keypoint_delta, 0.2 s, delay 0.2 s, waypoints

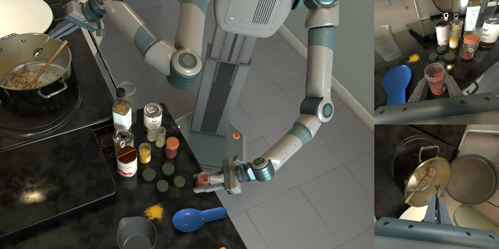R -381 804 949, -78 62 0, -56 -71 -43, 8. L 175 1145 564, -84 55 0, 0 0 100, 46. Camera 1178, 9 80 59, 99 -12 0

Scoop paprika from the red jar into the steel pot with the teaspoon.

R500499500496496496504506503 L500499500500500491500500511
